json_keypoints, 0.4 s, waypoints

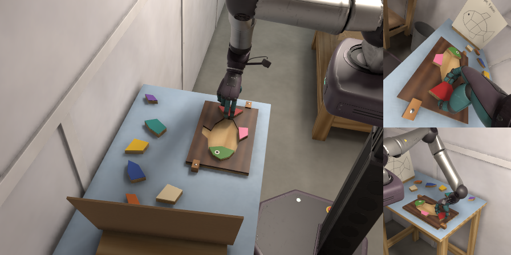R 427 -28 35, 0 0 -100, -7 100 0, 52, tips 15 14 124, 24 80 125, 6 82 125, -10 43 56, -22 41 51. Base. Camera 204 923 909, 26 -66 -71, -92 -38 1
{"arm": {"points": [427.3, -28.5, 154.5, 430.2, -64.3, 34.5, 424.8, 7.5, 34.6], "thumb": [15.2, 13.9, 124.2], "index": [24.0, 80.4, 125.4], "middle": [5.7, 81.5, 125.5], "ring": [-9.8, 42.8, 56.2], "little": [-21.6, 41.4, 50.7]}, "base": [0.0, 0.0, 0.000]}

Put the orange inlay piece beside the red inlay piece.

{"arm": {"points": [434.8, -7.3, 193.9, 435.3, -32.2, 73.9, 434.2, 17.8, 73.9], "thumb": [15.7, 24.4, 123.2], "index": [23.4, 74.0, 124.9], "middle": [6.1, 75.7, 124.4], "ring": [-9.7, 40.5, 64.1], "little": [-21.1, 39.5, 57.7]}, "base": [0.0, -0.2, 0.000]}
